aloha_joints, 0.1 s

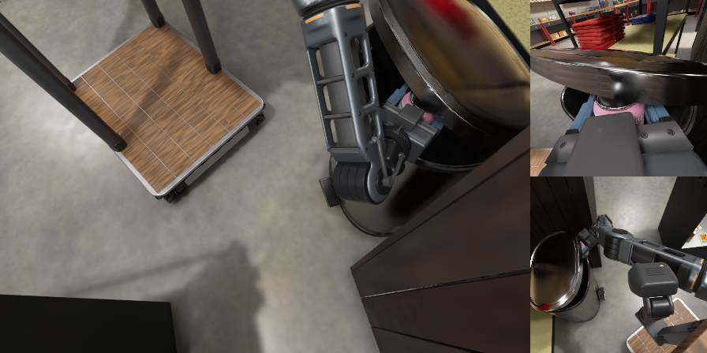R joints -24 75 128 52 134 107 41, 911 236 701, -10 97 -23, 99 11 1, 72. Torso joints 220. Camera 993 -180 1217, -34 20 -92, 69 71 -10
[-0.415, 1.312, 2.233, 0.914, 2.338, 1.871, 0.716, 0.77, 0.220]

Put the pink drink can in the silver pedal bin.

[-0.417, 1.334, 2.276, 0.941, 2.359, 1.902, 0.719, 0.72, 0.220]
